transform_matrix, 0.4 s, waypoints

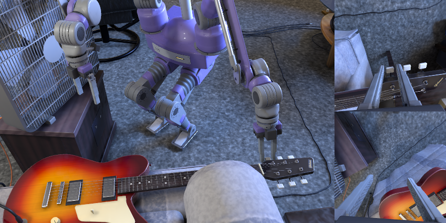R 536 70 200, 0 0 -100, 0 100 0, 80. L 274 650 32, 11 26 -96, -70 70 11, 28. Camera 962 802 828, -56 -49 -67, -63 78 -4
right matrix: -1.000 -0.001 0.000 0.536 -0.001 1.000 0.000 0.070 0.000 0.000 -1.000 0.200; gripper: 0.080
left matrix: -0.706 -0.701 0.106 0.274 -0.661 0.705 0.259 0.650 -0.256 0.113 -0.960 0.032; gripper: 0.028

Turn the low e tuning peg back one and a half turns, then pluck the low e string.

left matrix: -0.785 -0.591 -0.187 0.277 -0.581 0.597 0.552 0.648 -0.215 0.542 -0.812 0.031
